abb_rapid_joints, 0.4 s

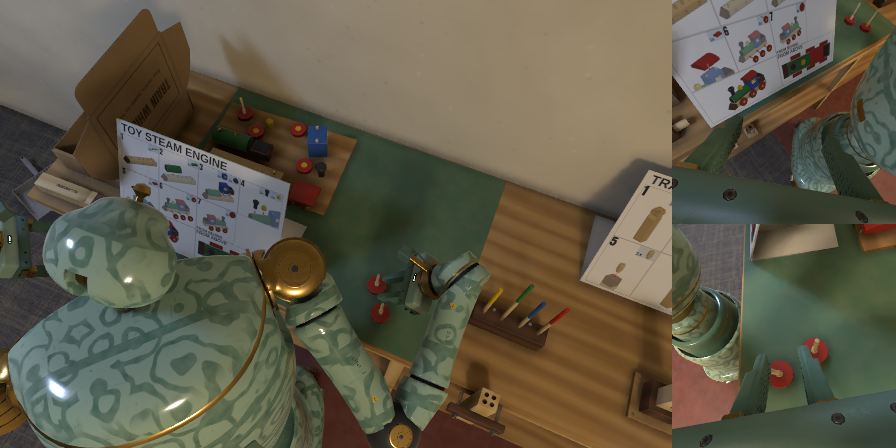R joints -56 5 87 130 -115 130 -134, 68 -423 116, 41 47 -78, 76 -65 0, 30. L joints 78 69 -57 134 -86 76 -56, 369 144 218, -5 -71 -70, -100 7 0, 84. Torso joints 241. Base. Camera -233 -185 1131, 42 -18 -89, -40 -91 -1
T_ROB_R: MoveAbsJ [-56.1,4.7,87.1,130.0,-115.1,130.4,-133.8], vmax, fine, tool0;
T_ROB_R: g_MoveTo 30.3;
T_ROB_L: MoveAbsJ [77.6,69.5,-56.6,134.0,-85.9,76.2,-56.2], vmax, fine, tool0;
T_ROB_L: g_MoveTo 84.0;
Set_torso [240.7];
Set_base [0.0,0.0,0.0];

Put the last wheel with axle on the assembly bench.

T_ROB_R: MoveAbsJ [-49.0,21.1,98.7,134.5,-109.9,135.7,-109.7], vmax, fine, tool0;
T_ROB_L: MoveAbsJ [77.5,69.4,-56.7,134.0,-86.0,76.2,-56.3], vmax, fine, tool0;
Set_torso [241.7];
Set_base [0.0,0.1,0.0];
